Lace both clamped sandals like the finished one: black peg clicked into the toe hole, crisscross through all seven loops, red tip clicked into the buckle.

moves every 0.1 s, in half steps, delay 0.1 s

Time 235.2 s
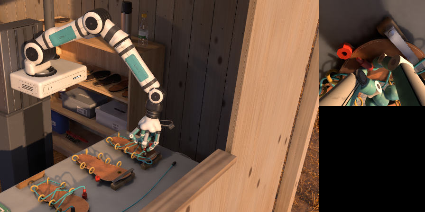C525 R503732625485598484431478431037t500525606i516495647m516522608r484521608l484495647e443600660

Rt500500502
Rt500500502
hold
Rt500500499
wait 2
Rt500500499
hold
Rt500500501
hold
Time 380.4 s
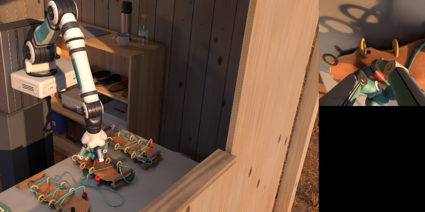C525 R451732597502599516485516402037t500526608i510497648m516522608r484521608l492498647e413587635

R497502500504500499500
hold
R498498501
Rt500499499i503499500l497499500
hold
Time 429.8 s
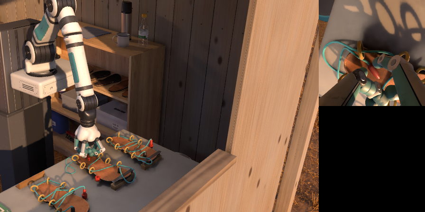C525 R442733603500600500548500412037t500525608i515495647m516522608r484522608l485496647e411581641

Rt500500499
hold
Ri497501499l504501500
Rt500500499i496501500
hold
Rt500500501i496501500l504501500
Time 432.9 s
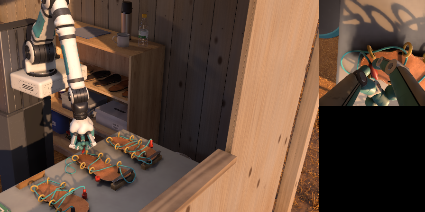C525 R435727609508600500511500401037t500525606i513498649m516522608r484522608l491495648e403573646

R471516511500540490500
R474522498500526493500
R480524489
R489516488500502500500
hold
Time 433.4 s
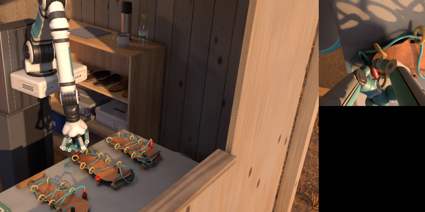C525 R430732609512599499490500400037t500525606i513498649m516522608r484522608l491495648e401575642

hold
hold
R496498501497488495500
R495500496494476492500
R493500493493472490500
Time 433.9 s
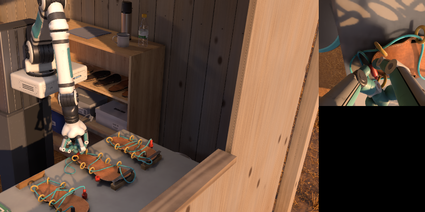C525 R430732608515599498499498400036t500525606i513498649m516522608r484522608l491495648e400575642

R493498493493472490500
R491498494495472489500
R491500491496470488500
R490500490497470485500
R490500490497470482500
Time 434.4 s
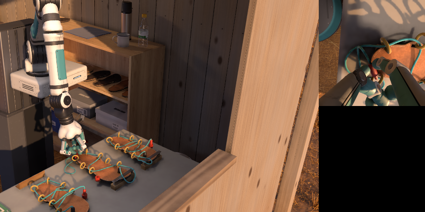C525 R428732606526596499524492403037t500525606i513498649m516522608r484522608l491495648e396576638

R489502488499472481500
R491502487502472482500
R494502487501470484500
R495502486502470486500
R497502485504472488500
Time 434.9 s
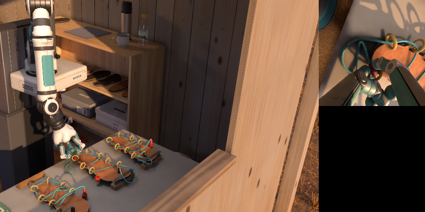C525 R427733603539592507545488411036t500525606i513498649m516522608r484522608l491495648e392579632

R498502487503474490500
R498500494501484494500
R499498498
hold
hold
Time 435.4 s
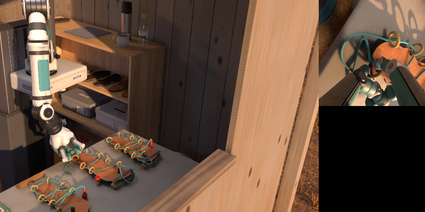C525 R427733601543589515557487419037t500525606i513498649m516522608r484522608l492494648e390583628

hold
Rt500500503i503496500l496499500
Ri502494500
Rt500500499i502493500
Ri502495500l496500500
Ri504500500l495500501
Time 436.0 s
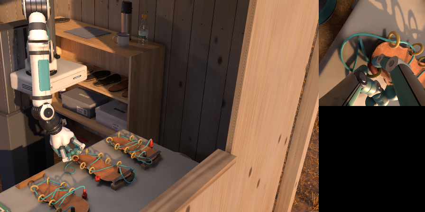C525 R427733601542589515557487419037t500525607i515492649m516522608r484522608l489492647e390583628

Ri503503500
Rt500500501i501504499l496500502
Ri499502498l500500501
Rt500500502i498501498l502500500
Rt500500502l503501499
Rt500500503l502501499
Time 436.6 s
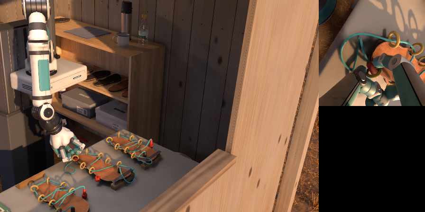C525 R427733601542589515557487419037t500525607i516495647m516522608r484522608l486492648e390583628

Rt500500502
R498498501502502499500t500500499l501502499
R496492501507514500500l500502499
R493486500514526502500l499503499
R491482501518534502500t500500499
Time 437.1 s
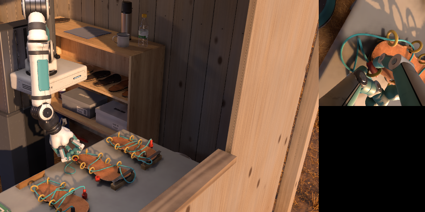C525 R426732601543589515551490415037t500525607i516495647m516522608r484522608l486494648e389583628

R492484499518534502500l500501500
R496488488514522495500t500500501l500499500
R500492476508506490500l500499500
R506500474503488490500t500500502
R511510480503480493500t500500502l499500500
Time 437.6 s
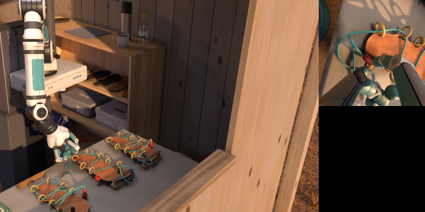C525 R426729597549585518535500406037t500525607i516495647m516522608r484522608l486495647e386582627

R514518492502484496500
R514520502t500500499
R512518506t500499499
R507514507i499500500
Rt500500499i499499501
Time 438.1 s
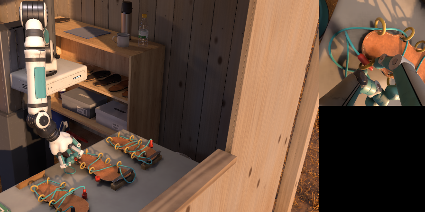C525 R429734596549584524543500410037t500525607i516496646m516522608r484522608l485495647e388588622

Ri499497501
Rt500500501i499496501
Ri499494500
Rt500500502i498497500l503502500
Rt500500502i495497500
Ri495498500l503501500
Rt500500499l504501500
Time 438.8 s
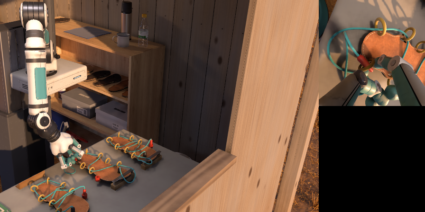C525 R430734596549584523543500410037t500525608i514496648m516522608r484522608l487496647e389589622

Rt500499499
Rl504501500
Rt500500499i497497499l504501499
Rl503501499
hold
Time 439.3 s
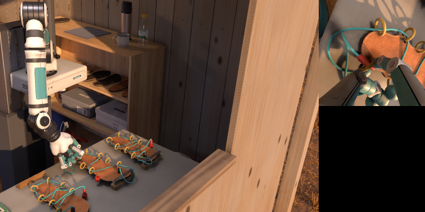C525 R430734596549584523543500410037t500525607i514496648m516522608r484522608l492497647e389589622

Rt500500501
Rt500500502
Rt500500502
Rt500500502
Rt500500499
R498498501t500499499
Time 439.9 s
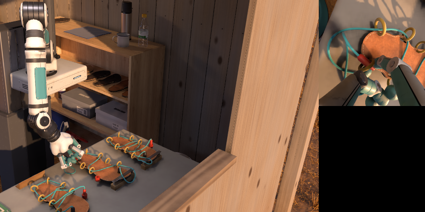C525 R430734596549584523543500410037t500525608i514496648m516522608r484522608l492497647e389589622

R498496501
Rt500500499
hold
Rt500500501
hold
Rt500500502i496499500
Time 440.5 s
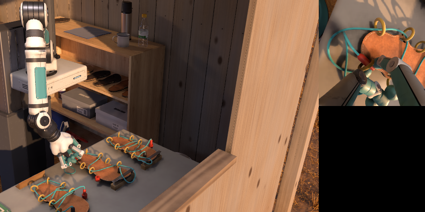C525 R430734596549584523543500410037t500525607i514496648m516522608r484522608l492497647e389589622

Rt500500502
hold
Rt500500498l501500499
Rt500499499
Rt500500499l502500498
